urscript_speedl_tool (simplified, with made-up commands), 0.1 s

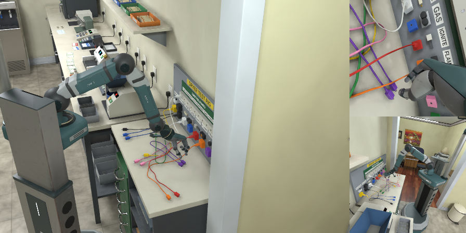R 49 1132 1581, 28 91 -32, 75 0 66, 12, tips 15 28 124, 15 66 126, 6 44 74. Base. Camera 2007, 0 50 87, 100 0 0

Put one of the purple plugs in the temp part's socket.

speedl(in_tool([-0.044, 0.012, 0.086, -0.06, -0.26, -0.19]), a=5)
rq_move(225)
set_thumb([0.000, 0.000, 0.000])
set_index([0.000, 0.000, 0.000])
set_middle([0.000, 0.000, 0.000])
set_base([0.000, 0.000, 0.00])
